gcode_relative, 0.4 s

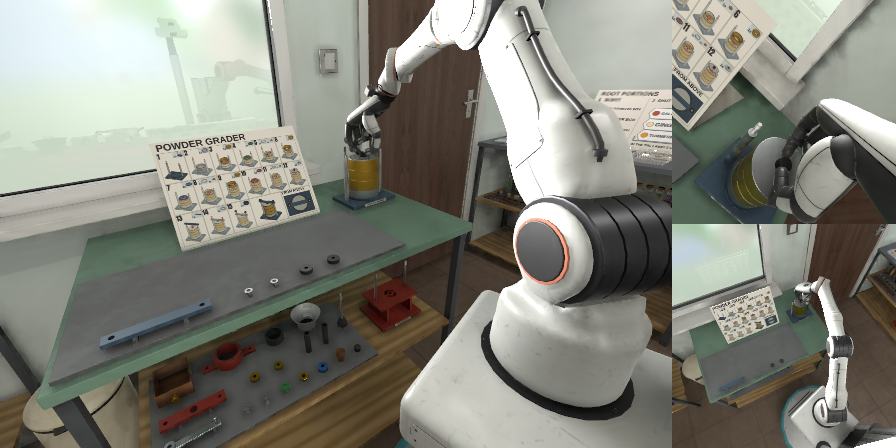R 698 -396 159, -2 -1 -100, 100 -7 -2, 8, tips 24 46 155, 25 86 157, 9 64 89, -14 60 80, -31 59 73. Base. Camera 56 403 392, 63 -64 -43, -73 -68 -6

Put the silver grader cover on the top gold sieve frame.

G91 G1 X0.0 Y0.0 Z0.0 A0.0 B0.0 C0.0 S17.8
M100 (thumb) -0.1 -8.5 0.1
M100 (index) -1.1 8.2 0.3
M100 (middle) 0.0 -1.0 6.1
M100 (ring) 0.2 -0.4 4.3
M100 (little) 0.1 -1.4 2.9
